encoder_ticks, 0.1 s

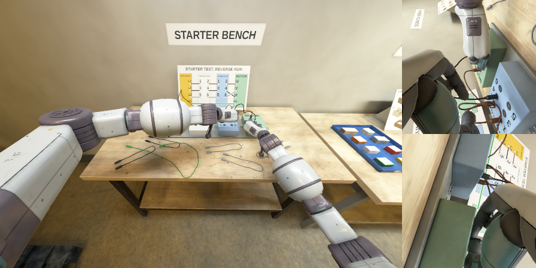R joints 37 34 -20 95 0 -21 -36, 870 -350 75, 83 -49 -26, 53 83 16, 0, tips 19 47 132, 27 70 136, 9 56 79. L joints 97 25 -92 97 22 -36 -1, 822 -142 162, 83 1 -56, -5 100 -5, 11, tips 24 -36 133, 26 -81 135, 9 -54 92. Torso joints 506. Base. Head 0 43. Camera 179 -1 622, 73 0 -68, 0 -100 0
2473,2433,1825,3129,2049,1805,1633,0,19,47,132,27,70,136,9,56,79,3146,2334,996,3154,2299,1639,2039,11,24,-36,133,26,-81,135,9,-54,92,506,0,0,2048,2047,2537

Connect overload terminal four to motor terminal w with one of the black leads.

2475,2435,1824,3129,2048,1804,1632,0,19,46,132,27,70,137,9,56,79,3222,2401,937,3196,2456,1691,1969,11,24,-36,133,26,-81,135,9,-54,92,506,0,0,2048,2048,2537
